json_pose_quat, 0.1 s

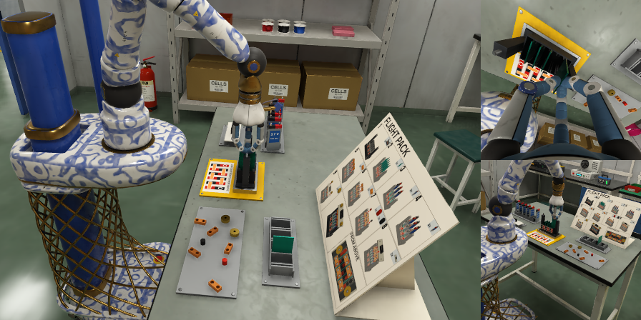R 429 -65 130, 1 1 -100, -2 -100 -1, 0, tips 0 -8 147, 5 5 145, -5 5 146. Base. Camera 440 -977 658, -3 85 -53, 100 6 4
{"arm": {"position": [0.429, -0.065, 0.130], "rotation": [0.005, -1.000, 0.011, -0.003], "gripper": 0.000, "thumb": [0.000, -0.008, 0.147], "index": [0.005, 0.005, 0.145], "middle": [-0.005, 0.005, 0.146]}, "base": [0.000, 0.000, 0.000]}

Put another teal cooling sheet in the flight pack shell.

{"arm": {"position": [0.429, -0.065, 0.118], "gripper": 0.008, "thumb": [0.000, 0.009, 0.137], "index": [-0.012, -0.007, 0.133], "middle": [0.012, -0.008, 0.132]}}
